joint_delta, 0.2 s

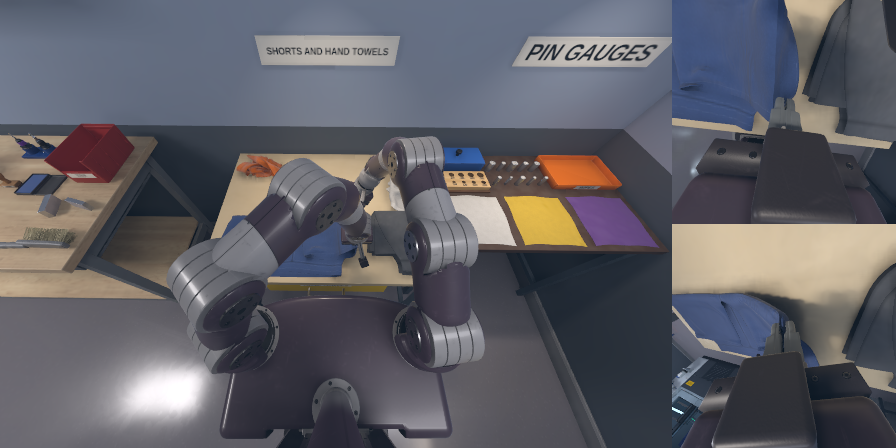R joints -7 51 16 77 36 42 -21, 521 -43 913, -4 39 -92, 0 -92 -39, 7. L joints -45 20 45 92 -49 13 92, 377 -71 920, 29 -6 -95, -1 -100 6, 2. Torso joints 761. Base. Head 0 58. Camera 12 -1 1622, 53 0 -85, 0 -100 0

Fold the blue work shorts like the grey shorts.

R478471492516482498539497 L523468457569533493446503 B500500500
